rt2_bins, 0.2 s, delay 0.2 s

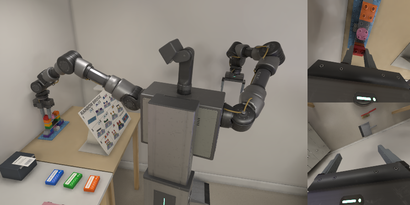R 563 -205 277, 0 0 -100, 0 100 0, 110. L 28 860 135, 0 0 -100, 21 -98 0, 31. Base. Camera -829 -187 833, 84 32 -45, 36 -93 1

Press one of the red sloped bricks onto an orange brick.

0 128 128 128 128 128 128 0 127 128 128 128 128 128 255 128 128 128
